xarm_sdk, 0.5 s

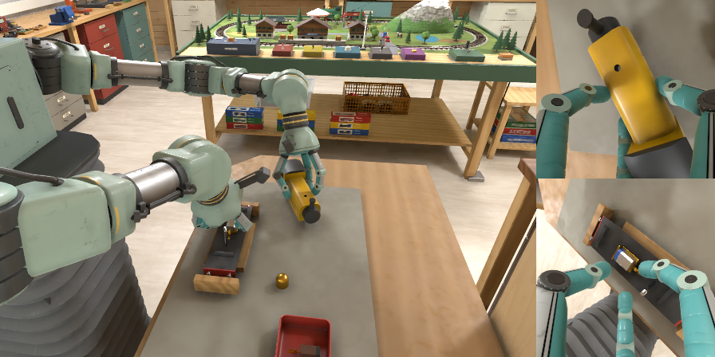R 493 46 108, -1 56 -83, 2 -83 -56, 37, tips 0 -27 147, 23 12 147, -24 13 147. L 640 217 66, 21 -40 -89, -93 -37 -5, 51, tips 0 44 146, 21 -15 145, -27 -16 145. Base. Camera 660 -509 574, -13 83 -55, 99 14 -1
right.set_servo_cartesian([493.3, 46.0, 107.6, -146.0, -0.3, 1.4])
right.set_gripper_position(221)
right.move_thumb(0.0, -26.6, 146.5)
right.move_index(22.8, 12.0, 146.6)
right.move_middle(-23.6, 13.1, 146.7)
left.set_servo_cartesian([640.1, 217.2, 65.8, -176.8, -26.6, -69.5])
left.set_gripper_position(305)
left.move_thumb(0.0, 43.7, 146.5)
left.move_index(20.7, -15.3, 144.9)
left.move_middle(-26.7, -15.9, 145.2)
base.move(0.0, 0.0, 0.0)

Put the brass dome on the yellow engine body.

right.set_servo_cartesian([499.4, 35.1, 115.4, -146.5, -1.1, 2.0])
right.set_gripper_position(232)
right.move_thumb(0.0, -27.1, 146.6)
right.move_index(23.8, 13.9, 146.8)
right.move_middle(-24.4, 14.4, 147.0)
left.set_servo_cartesian([640.3, 217.2, 77.5, -176.9, -26.6, -69.5])
left.set_gripper_position(215)
left.move_thumb(0.0, 21.7, 140.5)
left.move_index(18.7, 0.6, 140.9)
left.move_middle(-26.0, -4.1, 142.5)
base.move(0.1, 0.0, 0.0)
